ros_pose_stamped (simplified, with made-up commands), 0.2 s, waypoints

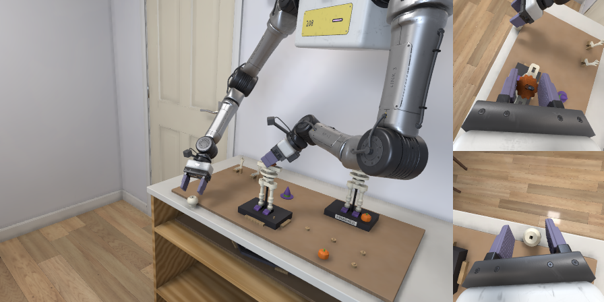R 392 -236 876, 46 54 -71, 76 -65 0, 58. L 161 -97 1026, 51 -50 -70, -70 -71 0, 38. Base. Camera 623 754 1366, -32 -89 -32, -94 32 5
right_pose: {position: {x: 0.3921, y: -0.2362, z: 0.8763}, orientation: {x: -0.838, y: -0.389, z: -0.346, w: 0.161}}
right_gripper: {position: 0.0576}
left_pose: {position: {x: 0.1610, y: -0.0970, z: 1.0259}, orientation: {x: 0.852, y: -0.351, z: 0.359, w: 0.147}}
left_gripper: {position: 0.0382}
base: {forward: 0.0000, left: 0.0000, turn_left: 0.000}

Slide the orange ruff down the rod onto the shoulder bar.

right_pose: {position: {x: 0.3916, y: -0.2358, z: 0.8763}, orientation: {x: -0.838, y: -0.390, z: -0.346, w: 0.160}}
left_gripper: {position: 0.0512}
base: {forward: 0.0003, left: -0.0004, turn_left: 0.000}
